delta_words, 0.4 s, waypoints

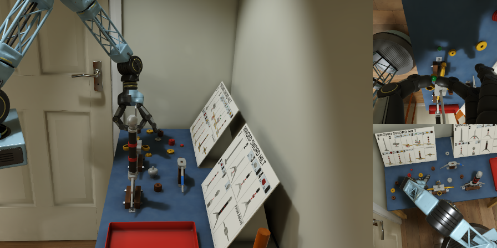R -206 668 1557, 7 94 -33, 100 -6 4, 8, tips 0 -19 158, 30 101 173, 0 12 159, -30 111 168. Camera 791, 2 37 93, 100 -4 0

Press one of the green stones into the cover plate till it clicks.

R right 28 up 3 near 59 cw 9 close 8t500503498i500506497m500497499r500503498
